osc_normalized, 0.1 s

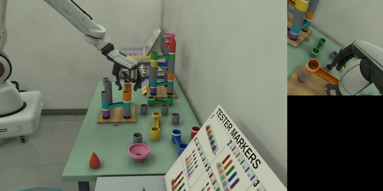R 591 92 147, 2 0 -100, 96 -28 2, 54, tips 22 29 177, 33 105 178, 9 104 178, -14 57 94, -30 56 83. Base. Camera 359 -988 556, 26 89 -38, 96 -28 0

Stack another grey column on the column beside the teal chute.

[0.058, -0.055, 0.050, 0.001, 0.004, -0.038, 0.07, 0.000, 0.000, 0.000, 0.000, 0.000, 0.000, 0.000, 0.000, 0.000, 0.000, 0.000, 0.000, 0.002, -0.007, 0.006, 0.000, 0.000, 0.000]
